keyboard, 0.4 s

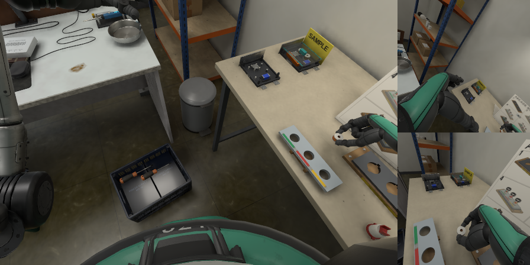R 399 463 261, -43 89 18, 37 -1 93, 9, tips 15 30 124, 15 64 125, 6 44 71, -10 40 62, -22 39 57. L -108 185 400, 93 36 -7, -5 -7 -100, 96, tips 15 12 123, 21 -106 124, 4 -106 125, -13 -107 122, -28 -104 102. Base. Camera 522, 1 86 51, 100 -1 0

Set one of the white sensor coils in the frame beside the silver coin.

R> a14 r26 w70 e7 j1 x3
